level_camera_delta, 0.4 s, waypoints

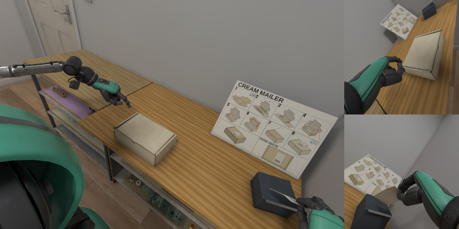R 406 409 190, 41 56 72, 26 -83 49, 0, tips 15 40 123, 23 51 125, 6 51 124, -10 42 56, -22 42 51. L -193 462 598, 16 99 4, -97 17 -19, 0, tips 33 -78 94, 29 -110 121, 5 -40 64, -10 -37 58, -22 -37 55. Base. Camera 1354, 9 62 78, 99 -14 0

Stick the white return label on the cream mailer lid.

R372500586501511501500t501507498i499495498m499496498r500500501l501499501 L500500500500500500500t500500501i500500500m500500501r500500500l500500500 B500500500
